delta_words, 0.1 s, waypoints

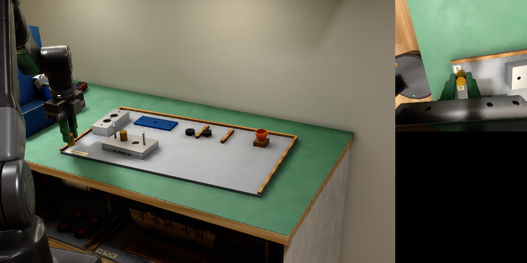R -385 667 1342, 0 100 0, 49 0 87, 19. Camera 720, -2 44 90, 100 4 0

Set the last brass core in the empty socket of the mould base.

R right 37 up 43 near 3 tipaway 0 close 6
